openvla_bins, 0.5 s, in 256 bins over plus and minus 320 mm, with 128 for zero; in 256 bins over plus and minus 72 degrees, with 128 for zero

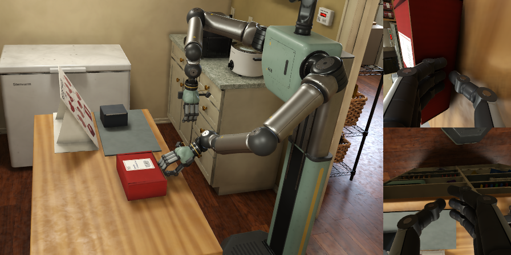R -17 -44 1888, -10 89 44, 33 45 -83, 4, tips 0 -11 145, 23 10 146, 0 10 146, -23 10 147. L -118 182 1685, -82 57 -4, 46 69 56, 4, tips 0 11 145, 23 -10 146, 0 -10 146, -23 -10 147. Base. Camera 1821, 9 -89 -45

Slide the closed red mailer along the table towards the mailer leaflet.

128 128 128 128 128 128 8 128 128 128 128 128 128 128 128 128 128 128 128 97 131 117 128 129 129 8 128 128 128 128 128 128 128 128 128 128 128 128 128 128 128
